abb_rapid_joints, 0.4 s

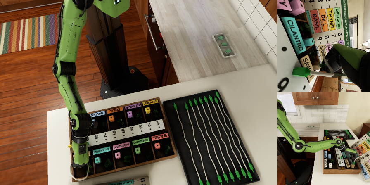R joints 17 45 70 -52 3, 518 -640 1038, -12 -64 -76, 96 -27 7, 0, tips 9 39 123, 15 59 127, 7 45 63, -10 43 56. Torso joints 876. Base. Camera 778 -454 1934, -33 28 -90, 68 74 -2
MoveAbsJ [16.8,45.0,69.7,-52.4,3.2], vmax, fine, tool0;
g_MoveTo 0.0;
Set_thumb [8.6,38.7,123.3];
Set_index [15.5,59.2,126.8];
Set_middle [6.7,44.8,62.8];
Set_ring [-10.0,42.7,56.0];
Set_torso [875.8];
Set_base [0.0,0.0,0.0];

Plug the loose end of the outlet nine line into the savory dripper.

MoveAbsJ [16.8,44.4,67.2,-51.1,2.8], vmax, fine, tool0;
g_MoveTo 0.2;
Set_thumb [18.4,67.2,110.1];
Set_index [22.3,23.9,108.9];
Set_middle [6.7,44.7,62.6];
Set_ring [-9.9,42.7,56.0];
Set_base [-0.1,0.0,0.0];
